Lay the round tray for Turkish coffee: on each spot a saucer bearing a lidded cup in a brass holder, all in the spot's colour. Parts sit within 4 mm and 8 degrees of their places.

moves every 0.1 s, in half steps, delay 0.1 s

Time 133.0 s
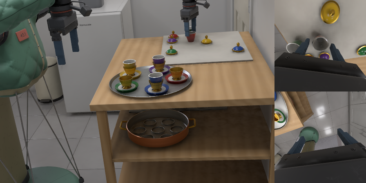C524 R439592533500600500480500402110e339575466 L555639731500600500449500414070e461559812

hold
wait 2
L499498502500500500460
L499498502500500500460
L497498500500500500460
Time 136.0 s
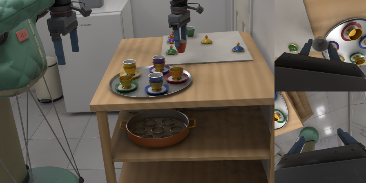C524 R439593533500600500480500402110e340575466 L534624640500600501449500414053e487542758

L476496399e525508405
L477498404e521508407
L478502406e518510404
L480506423e515514417
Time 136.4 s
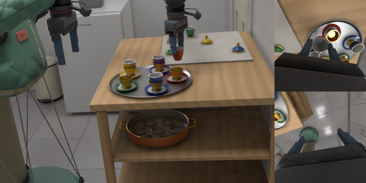C524 R439593533500600500480500402110e340575466 L528624618500600501449500414053e491541739

L486510448e512518440
L491510470e509516461
hold
hold
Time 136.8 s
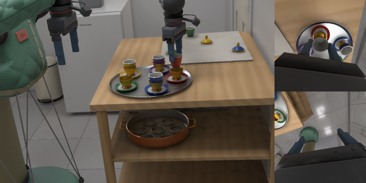C524 R439593533500600500480500402110e340575466 L526627607500600500448500414053e493542727

hold
hold
L499512502
L499526502
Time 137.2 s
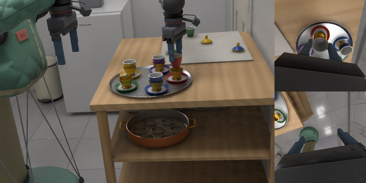C524 R439593533500600500480500402110e340575466 L526627607500600500448500414053e493542727

L499532502
L499530502
L497524503
L497514503
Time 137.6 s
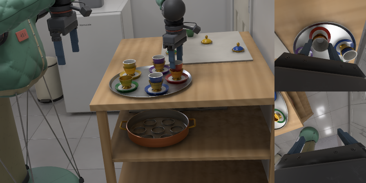C524 R439593533500600500480500402110e340575466 L526635607500600500449500414053e494546726

L499504502
L499500502
hold
hold
L499500502498500499517
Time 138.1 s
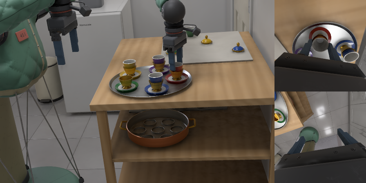C524 R439593533500600500480500402110e340575466 L526636607500600500449500414053e494547726

hold
L497500503500500500500
hold
hold
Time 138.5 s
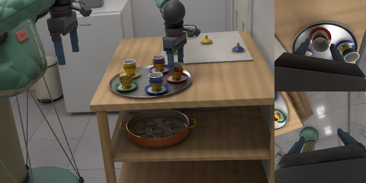C524 R439593533500600500480500402110e340575466 L526636607500600500449500414070e494547726

hold
L497486503e500498487
L499468502e497488488
L502452514
L506446538
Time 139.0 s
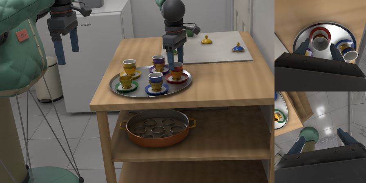C524 R439593533500600500480500402110e340575466 L526633607500600500448500414070e494545726

L510454567
L514472591e490498567
L520492603e488504575
L519498605e488512575
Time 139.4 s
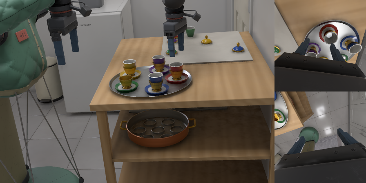C524 R439593533500600500480500402110e340575466 L529625620500600500449500414070e491541739

L517500603e486512571
L517502603e484512571
L519502605e482516570
L519504607e479518571
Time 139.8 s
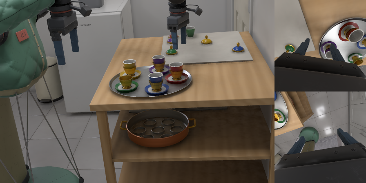C524 R439593533500600500480500402110e340575466 L534625643500600500448500414070e487542758

L520502606e477516566
L519502605e476516565
L517502603e476518562
L519502605e474520561
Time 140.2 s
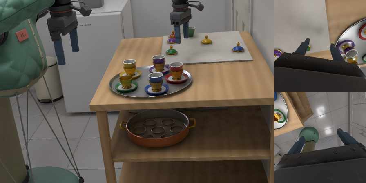C524 R439592533500600500480500402110e340575466 L539626666500600500448500414070e481544776

L519500605e472520557
L519502605e471520556
L518502602e471520551
L517502603e471520549
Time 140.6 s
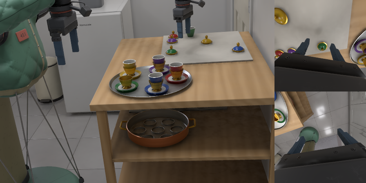C524 R439593533500600500480500402110e339575466 L544627689500600500448500414070e473548792

L519502607e470520547
L519502607e471520543
L519502605e470518540
L518502602e474520536
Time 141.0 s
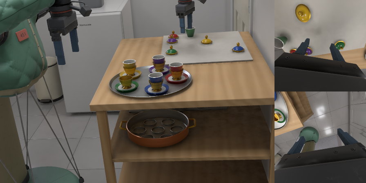C524 R439593533500600500480500402110e339575466 L549628714500600500448500414070e463553808

L519502605e472518534
L517504603e475520531
L517504601e479520527
L518506596e484518520
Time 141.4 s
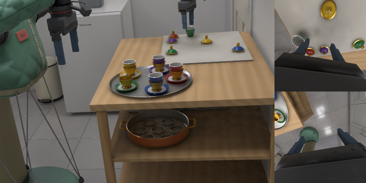C524 R439592533500600500480500402110e339575466 L553629734500600500448500414070e457556815

L514510578e490514512
L509516559e494512508
L505512532
hold
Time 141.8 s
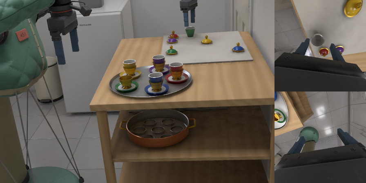C524 R439592534500600500480500402110e339575466 L557632752500600500448500414070e452559820

hold
hold
hold
hold
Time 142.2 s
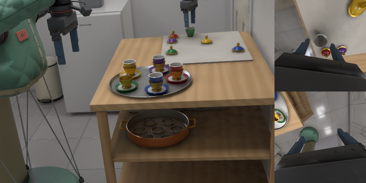C524 R439592534500600500480500402110e339575466 L558633753500600500449500414070e451559821

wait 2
L497512497
L497528497
L497532500
L499524502
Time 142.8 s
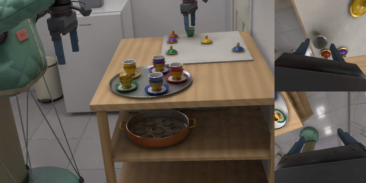C524 R439592533500600500480500402110e339575466 L557638753500600500449500414070e452561821

L497510500
hold
hold
hold
